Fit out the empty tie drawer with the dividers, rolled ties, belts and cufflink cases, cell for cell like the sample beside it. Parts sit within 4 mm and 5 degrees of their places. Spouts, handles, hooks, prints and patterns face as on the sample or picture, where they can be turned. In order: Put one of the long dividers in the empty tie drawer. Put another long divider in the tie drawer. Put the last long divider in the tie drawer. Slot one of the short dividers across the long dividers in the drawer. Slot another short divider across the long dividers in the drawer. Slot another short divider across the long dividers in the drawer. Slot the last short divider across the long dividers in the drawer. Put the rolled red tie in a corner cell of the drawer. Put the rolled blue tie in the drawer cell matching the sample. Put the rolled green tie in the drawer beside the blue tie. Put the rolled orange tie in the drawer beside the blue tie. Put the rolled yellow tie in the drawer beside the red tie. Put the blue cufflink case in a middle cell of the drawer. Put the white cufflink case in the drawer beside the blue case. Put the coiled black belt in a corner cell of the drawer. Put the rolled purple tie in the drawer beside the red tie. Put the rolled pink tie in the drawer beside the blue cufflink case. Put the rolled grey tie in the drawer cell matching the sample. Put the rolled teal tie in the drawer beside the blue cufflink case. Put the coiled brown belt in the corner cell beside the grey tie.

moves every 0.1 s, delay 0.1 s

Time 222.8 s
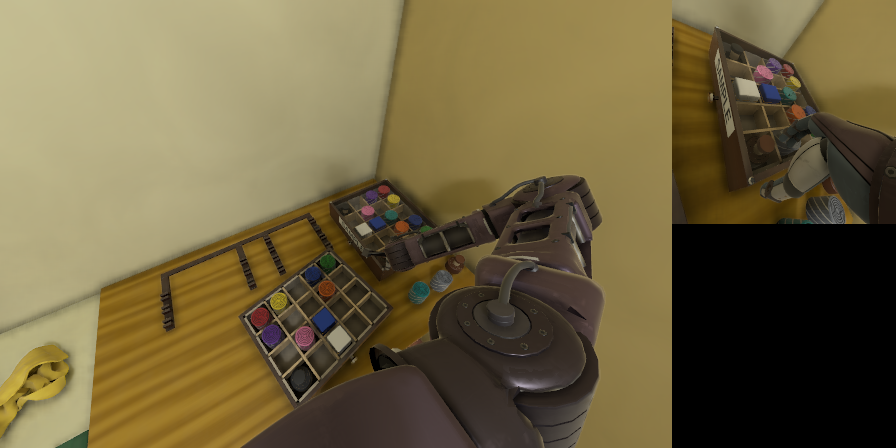C552 R542651339499600500535500594057t512505605i520574606m505574605r492534556l483533550e584565309

hold
hold
hold
hold
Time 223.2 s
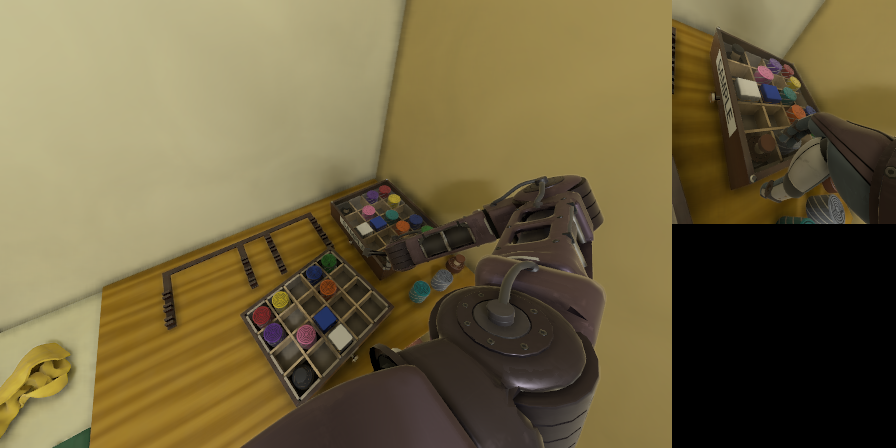C552 R542651339499600500535500594057t512505605i520574606m505574605r492534556l483533550e585565310

hold
R506501498500503500500t501497500i500502500m500503501
R515501496500507500500
R529501493500512500500m500502500
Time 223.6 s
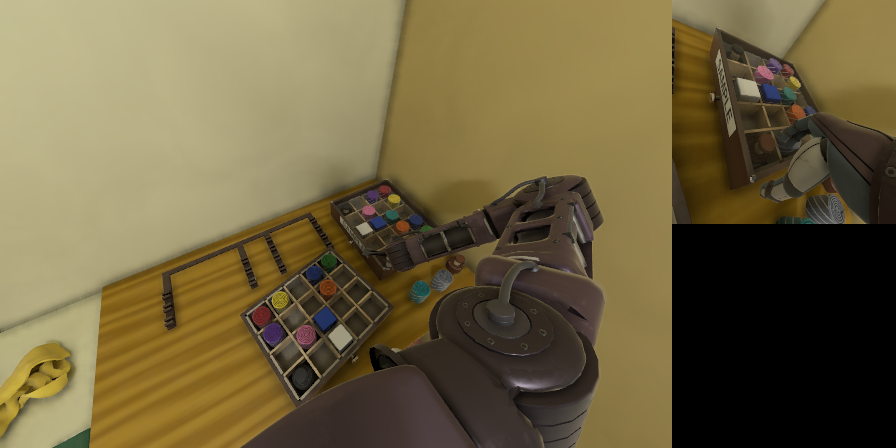C552 R543651339499600500536500593058t512504605i520574606m505575605r492534556l483533550e586564310

R539501491500517500500
R551501488500522499500
R559502486500526499500
R562502486500528499500
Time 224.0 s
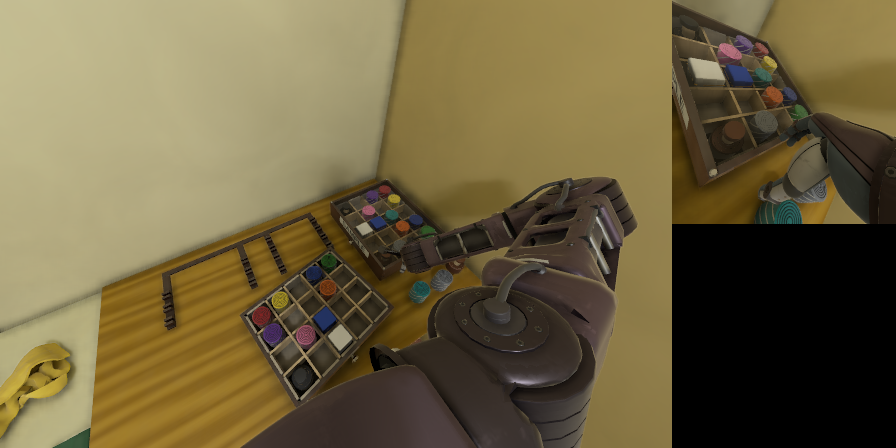C552 R557651336499600500555500583061t513502605i520576606m506576605r492534556l483533550e591561304

R559502486500527499500
R549506489500522499500
R537511491500516500500
R521515495500509500500
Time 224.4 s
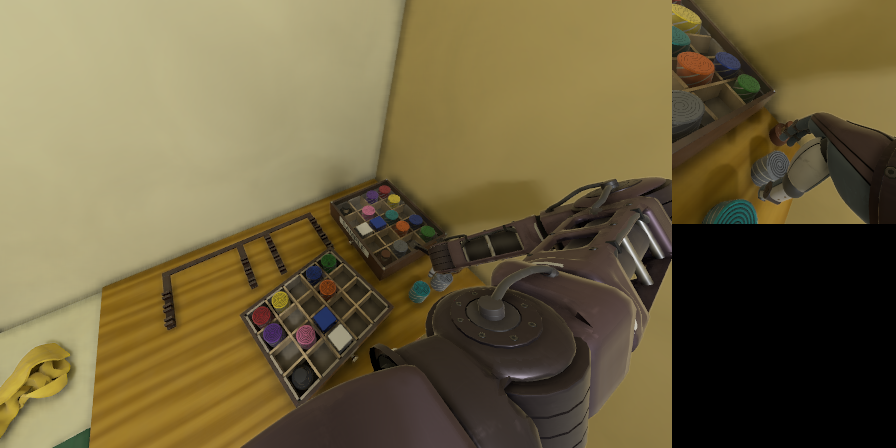C552 R580652331500600500581500559062t513502605i520576606m506576605r492534556l483533550e596556298

R510516497500505499500
R502512499
hold
R499501500500500500500
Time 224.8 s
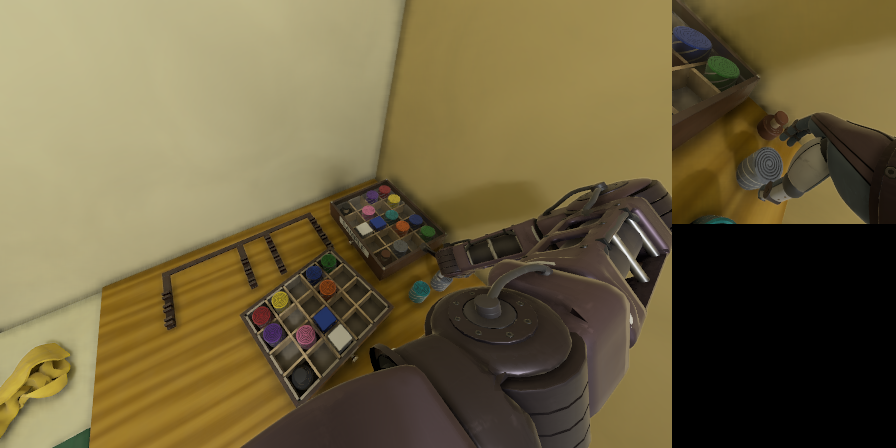C552 R587657329500600500586500552062t513502605i520576606m506576605r492534556l483533550e595557299

hold
hold
hold
R498507500
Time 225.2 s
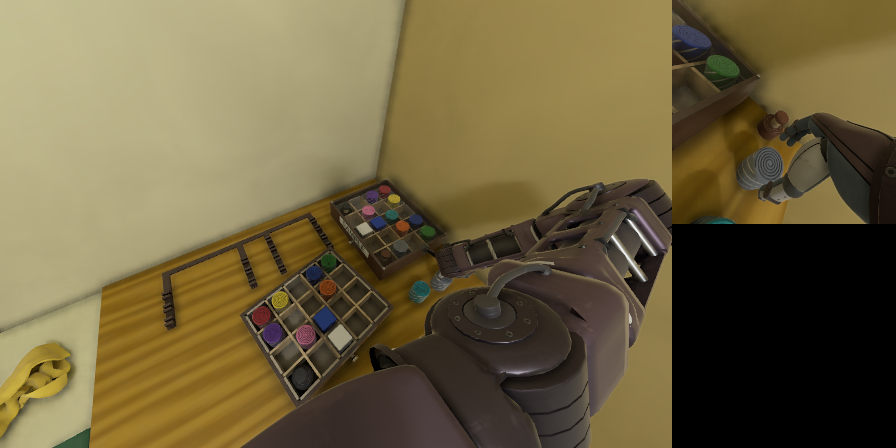C552 R587657330500600500586500552062t513502605i520576606m506576605r492534556l483533550e595557299

R498513500
R498520500
R499522501t500504499i500496499m500494500
R499519500t500510499i500490499m500489500
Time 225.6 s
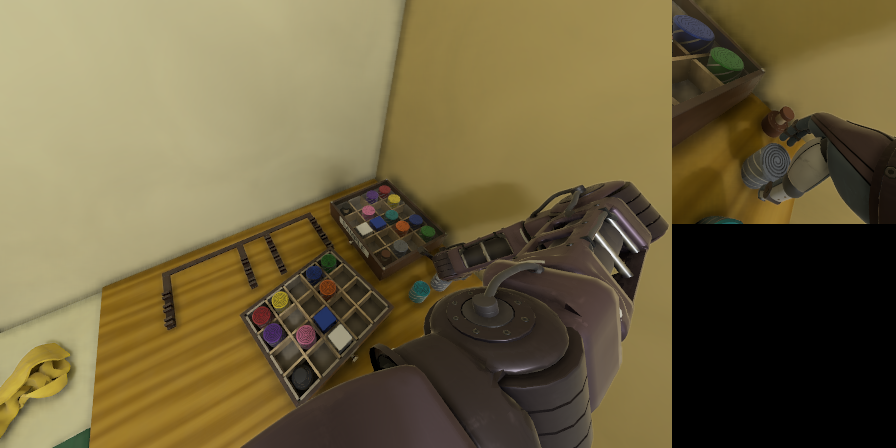C552 R586662330500600500586500552061t513502605i520576606m506576605r492534556l483533550e593560301

R499514500t500511500i500490500m500490500
R499508499t500503500i500498500m500498500r500500499l500500499
Rt500504500i500498500m500498500r499500500
Rt500502500r500500499
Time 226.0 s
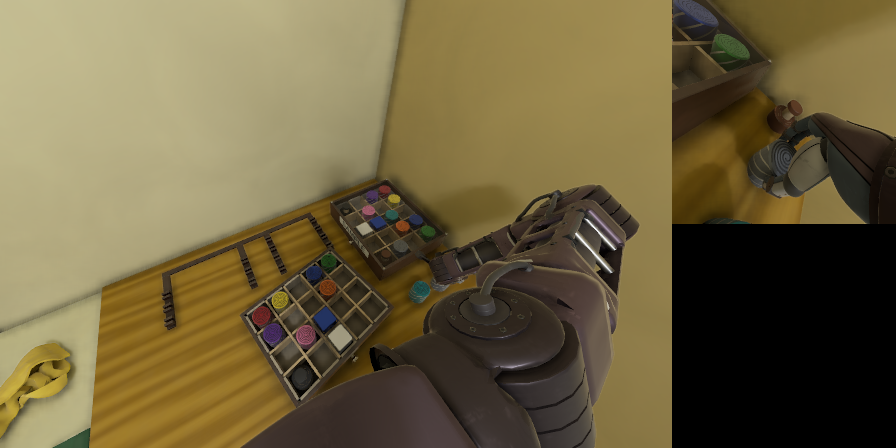C552 R586667330500600500586500552045t513511604i520568605m506568605r492534555l482533550e591564304

Rr500500499l500500499
Rt500502500i499498500m500498500r500500498
Rm500498500l500500499
Ri500498500l500500499
Rt500503500i500498500m500498500r500501499
hold
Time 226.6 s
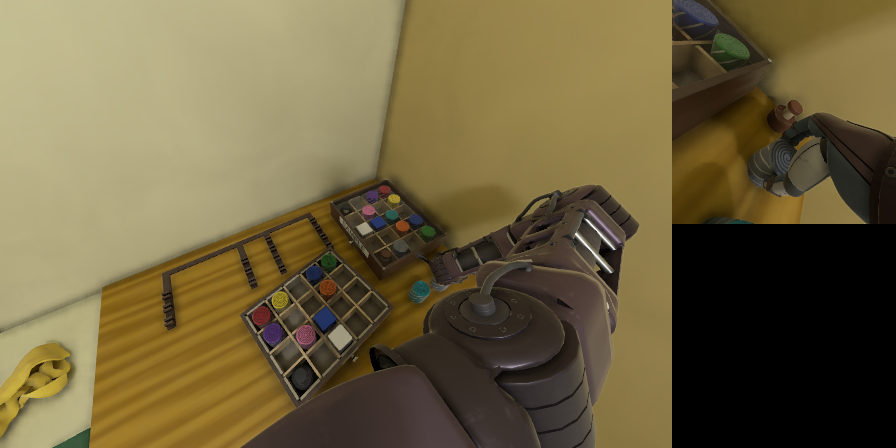C552 R586667330500600500586500552040t513512604i520565605m505565605r492534553l482533548e591564304

Ri500498500m500498500
hold
Ri500498500
hold
R499497500
R499491500r500500501
R499480500t500501500l500500501
R500468499
